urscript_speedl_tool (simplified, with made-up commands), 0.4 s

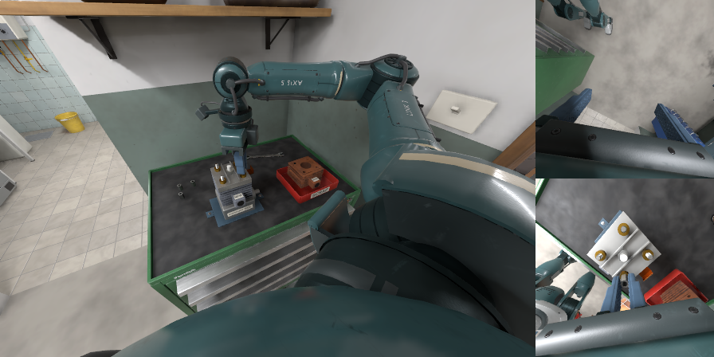R -68 291 371, 0 100 0, 12 0 99, 14. L -520 188 -157, 0 100 0, -70 0 -72, 110. Base. Head -46 42. Camera 463, 0 67 74, 100 0 0

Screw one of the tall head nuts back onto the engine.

right: speedl(in_tool([0.000, 0.001, 0.001, 0.00, 0.00, 2.24]), a=5)
right: rq_move(237)
left: speedl(in_tool([0.000, 0.000, 0.000, 0.00, 0.00, 0.00]), a=5)
left: rq_move(0)
set_base([0.000, 0.000, 0.000])
set_head([0.00, 0.00])
